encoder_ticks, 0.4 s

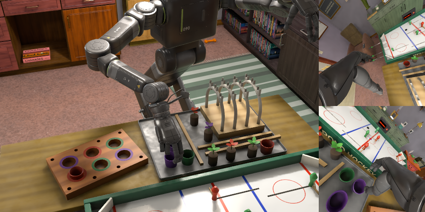R joints 77 64 -83 84 62 -51 36, 577 -422 88, 0 0 -100, 99 -13 0, 59, tips 15 10 124, 24 83 125, 6 84 126, -10 41 66, -22 39 60. L joints 100 10 -48 66 47 -106 38, 599 80 426, 0 0 -100, -100 0 0, 96, tips 15 12 123, 21 -106 124, 4 -106 125, -13 -107 122, -28 -104 102. Torso joints 286. Base. Camera 1406 -931 979, -71 40 -58, 50 87 -2
2928,2771,1108,3005,2759,1463,2462,59,15,10,124,24,83,125,6,84,126,-10,41,66,-22,39,60,3189,2165,1504,2798,2586,838,2482,96,15,12,123,21,-106,124,4,-106,125,-13,-107,122,-28,-104,102,286,0,0,2048

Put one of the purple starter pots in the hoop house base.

2922,2803,1111,3069,2738,1450,2499,59,15,10,124,24,84,125,6,84,126,-10,41,65,-22,39,60,3189,2166,1504,2799,2586,837,2482,96,15,12,123,21,-106,124,4,-106,125,-13,-107,122,-28,-104,102,286,0,0,2048
